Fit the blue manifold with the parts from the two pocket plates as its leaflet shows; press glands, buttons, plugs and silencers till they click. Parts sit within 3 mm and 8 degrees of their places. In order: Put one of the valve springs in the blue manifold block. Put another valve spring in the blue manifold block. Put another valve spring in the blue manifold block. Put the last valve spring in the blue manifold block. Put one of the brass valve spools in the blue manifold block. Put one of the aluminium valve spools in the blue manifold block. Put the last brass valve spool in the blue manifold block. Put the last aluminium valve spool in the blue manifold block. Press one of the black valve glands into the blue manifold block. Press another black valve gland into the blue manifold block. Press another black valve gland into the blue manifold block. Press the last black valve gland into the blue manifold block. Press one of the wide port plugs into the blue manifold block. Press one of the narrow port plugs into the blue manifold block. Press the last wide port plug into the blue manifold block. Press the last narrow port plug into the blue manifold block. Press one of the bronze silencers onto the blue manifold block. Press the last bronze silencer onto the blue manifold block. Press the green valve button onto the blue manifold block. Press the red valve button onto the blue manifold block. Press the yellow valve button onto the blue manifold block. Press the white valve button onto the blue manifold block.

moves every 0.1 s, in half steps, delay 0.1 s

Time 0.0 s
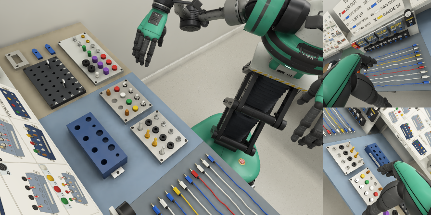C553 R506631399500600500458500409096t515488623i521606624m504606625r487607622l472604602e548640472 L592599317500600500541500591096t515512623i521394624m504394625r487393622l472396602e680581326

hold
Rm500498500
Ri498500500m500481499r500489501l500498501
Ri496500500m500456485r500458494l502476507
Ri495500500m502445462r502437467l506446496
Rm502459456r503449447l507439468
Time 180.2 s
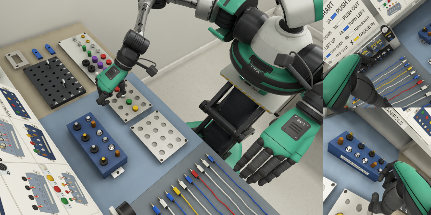C553 R477660367499600500426499433018t516523606i517568608m506543574r490540566l478539560e508614470 L566612300501600500574500568096t515512623i521394624m504394625r487393622l472396602e654605292

R534512543t500501500i500501500m501500500r500500499l501500500
R533520542
R530530536m500500501r500500501
R525538530i500501500
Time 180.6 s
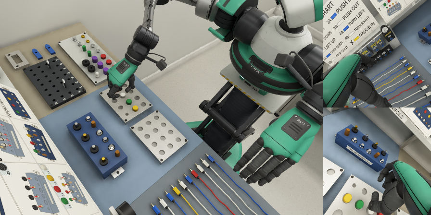C553 R484663376499600500426499433016t517525606i517569608m507543574r490540566l479539560e511615479 L566612300501600500574500568096t515512623i521394624m504394625r487393622l472396602e654605292

R518546522
R513548516
R508546511
R505540506
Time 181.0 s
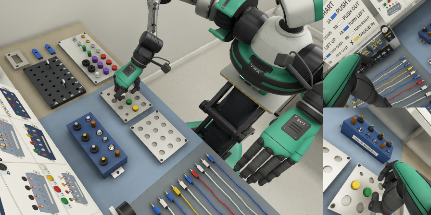C553 R487673380499600500426500433016t517525606i517569607m506543574r490540566l479539560e513617482 L566612300501600500574500568096t515512623i521394624m504394625r487393622l472396602e654605292

R501532502
R500524500
R500518500
R500514500
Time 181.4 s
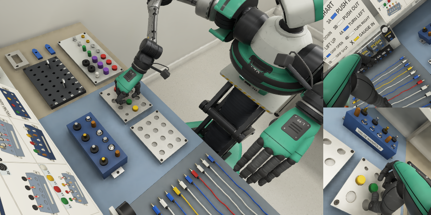C553 R488679381500600500426500433016t517525606i517569607m506543574r490540566l479539560e513618482 L566612300501600500574500568096t515512623i521394624m504394625r487393622l472396602e654605292

R500512500
R500508500
R501504502
hold
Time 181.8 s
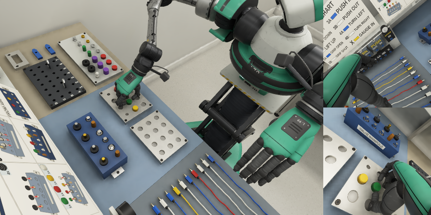C553 R488681381500600500426500433016t517525606i517569607m506543574r490540566l479539560e513619482 L566612300501600500574500568096t515512623i521394624m504394625r487393622l472396602e654605292

hold
R500500500
Rt501503500i500498500
Rt501505500i500495500
hold
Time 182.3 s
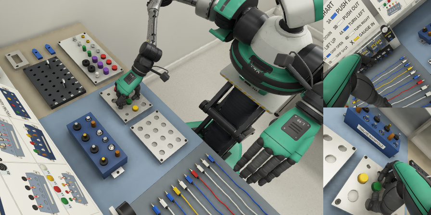C553 R488682381499600500426500433013t517527606i517567607m506543574r490540566l479539560e513619482 L566612300501600500574500568096t515512623i521394624m504394625r487393622l472396602e654605292

Ri500495500
Ri501495500
Ri500499500
Rt499499499i500499499m500500499r500500499l500500499
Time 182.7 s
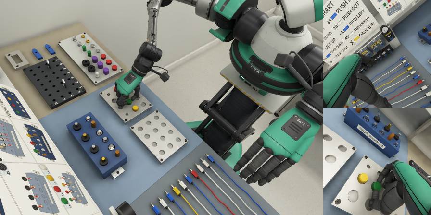C553 R488681381499600500426500433009t518529606i518563608m506543574r490540566l479539560e513619482 L566612300501600500574500568096t515512623i521394624m504394625r487393622l472396602e654605292

Rt500502498i500497498m500500497r500500497l500500498
Rt500504498i501495497l500500497
Rm500500497r500500497
Rt501505498i501494498m500500497r500500497l501500497
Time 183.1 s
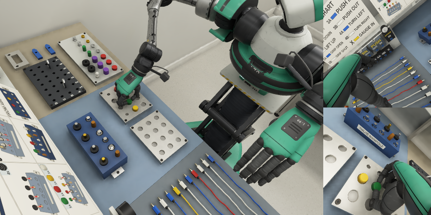C553 R488682381499600500426500433008t517530606i518563607m506543571r490540563l479539557e513619482 L566612300501600500574500568096t515512623i521394624m504394625r487393622l472396602e654605292

Rm500500497r500500497
Rm500500497r500500497l501501498
R500498500t500504499m500500497r500500497l500500498
R500494500
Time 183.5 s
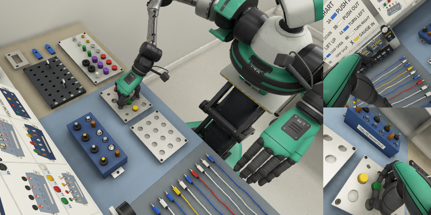C553 R488681381500600500426500433008t518531606i518563608m506543567r490540560l479540554e513619482 L566612300501600500574500568096t515512623i521394624m504394625r487393622l472396602e654605292

R500486500m500500497r500501497l500500498
R500472500
R500454496e499486498
R498434483m500501498r499501499l500501499e493482486
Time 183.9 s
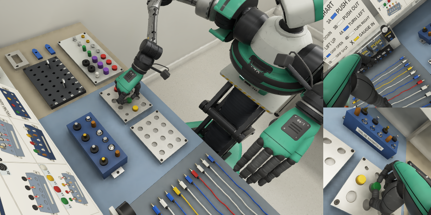C553 R488676381499600500426500433008t518531606i518563608m506543565r490541557l479540552e513617482 L566612300501600500574500568096t515512623i521394624m504394625r487393622l472396602e654604292

R493422465e483478468
R486434439e472486442
R481452415m500501499r500502499l500501499
R480474400
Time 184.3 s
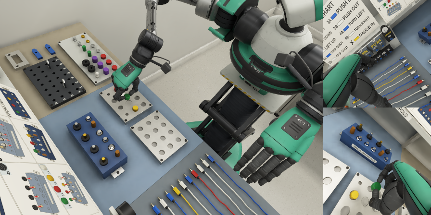C553 R485663369500600500426500433008t518531606i518563608m506544563r490542556l478541551e508614472 L566612300501600500574500568096t515512623i521394624m504394625r487393622l472396602e654605292

R480490396
R480498396
R480500396499500503500
R480500396
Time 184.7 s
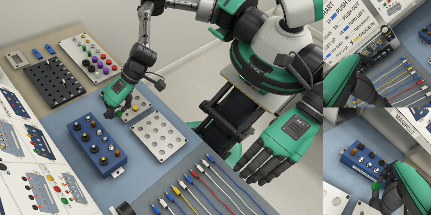C553 R481661348500600501426501433009t518531606i518563608m506545562r490543556l478542551e504615450 L566612300501600500574500568096t515512623i521394624m504394625r487393622l472396602e654604292

R480500396e506496398
R479500394e513494392
R478500397
R482506410
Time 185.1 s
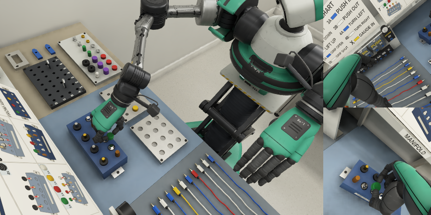C553 R476661326500600501426501433009t518530606i518563608m506545562r490543556l478542551e506614427 L566612300501600500574500568096t515512623i521394624m504394625r487393622l472396602e654604292

R485508427
R490514455
R494518480
R495514496
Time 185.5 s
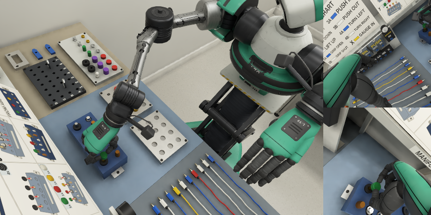C553 R474664316500600501426500433009t518530606i518563608m506545562r490543556l478542551e511616416 L566612300501600500574500568096t515512623i521394624m504394625r487393622l472396602e654604292

hold
R500500500
hold
hold
R498500501504500495500
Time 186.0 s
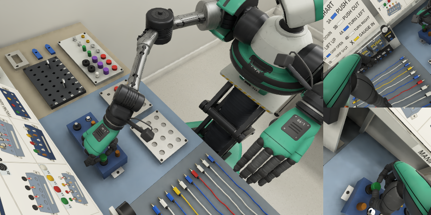C553 R474665315499600500426500433009t518530606i518563608m506545562r490543556l478542551e511616416 L566612300501600500574500568096t515512623i521394624m504394625r487393622l472396602e654604292

R498502501511500490500
R500506500
R502508499
R500510500
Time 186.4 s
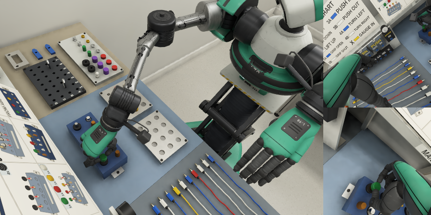C553 R474666315504600505426506433009t518530606i518563608m506545562r490543556l478542551e512616412 L566612300501600500574500568096t515512623i521394624m504394625r487393622l472396602e654604292

R500510500500500500500
R500510500
R500510500
R501512502
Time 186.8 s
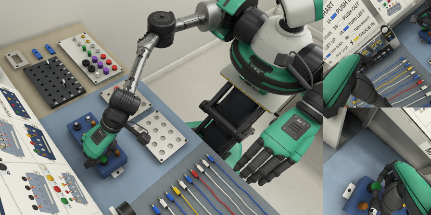C553 R474668315504600505426506433009t518531606i518563608m506545562r490543556l478542551e512617412 L566612300501600500574500568096t515512623i521394624m504394625r487393622l472396602e654604292

R501514502
hold
R500512500
hold
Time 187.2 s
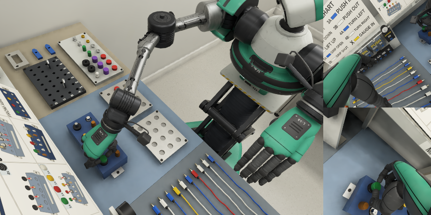C553 R474668315503600505426506433009t518531606i518563607m506545562r490543556l478541551e512617412 L566612300501600500574500568096t515512623i521394624m504394625r487393622l472396602e654604292

hold
R498508501502500499500t500503499i501495499
R498506501t500501500i500498500
R500502500t500499500i500501500
R501498502t500498500
R499486503t500497500i500502499
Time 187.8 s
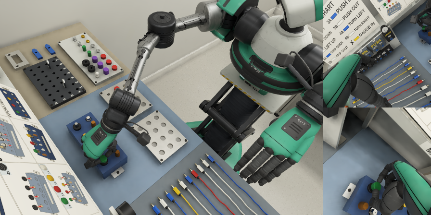C553 R474668315504600505426506433009t518530606i518564608m506545562r490543556l478541551e512617412 L566612300501600500574500568096t515512623i521394624m504394625r487393622l472396602e654604292

R500472509t500497501i500503500
R501470531t499496500i499504500m500499502r500499502l500499501e483482536
R501480558t499497500m500499507r500497503l500499504e472486567
R499490584498500501500i499502500m500498507r500498506l500499503e466494594
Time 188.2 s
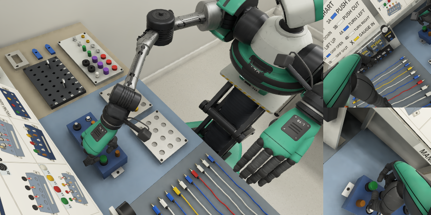C553 R474663320503600505426506433015t518526606i517567607m506544563r490542557l478541551e509614419 L566612300501600500574500568096t515512623i521394624m504394625r487393622l472396602e654604292

R499498602498500501500i500501500m500499507l501499505e468500611
R499500611498500501500m500500505r500500503e475500617
R501502610m500501504r500500502l500500503
R501500610498500501500r500500502l500500502
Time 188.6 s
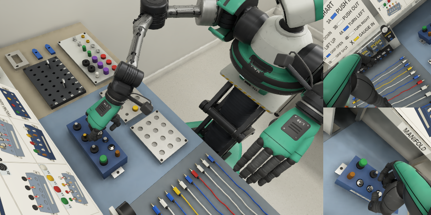C553 R474663340502600503426503433016t517525606i517569607m506543572r490541562l479540557e504615443 L566612300501600500574500568096t515512623i521394624m504394625r487393622l472396602e654605292

R501500610r500500502
R501500610m500500501r500500502l501500501
R501500610500498500500r500500502l501500501
R498500609498498501500
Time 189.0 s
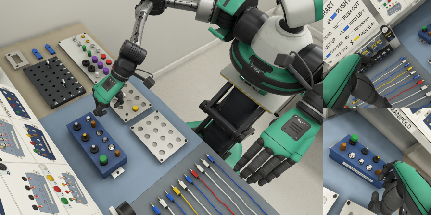C553 R474663362501600502426502433017t517525606i517569607m506544574r490541565l479540558e506615465 L566612300501600500574500568096t515512623i521394624m504394625r487393622l472396602e654604292

R498502609498500501500l500499501
R500510608
R502522603500500500500
R501546585
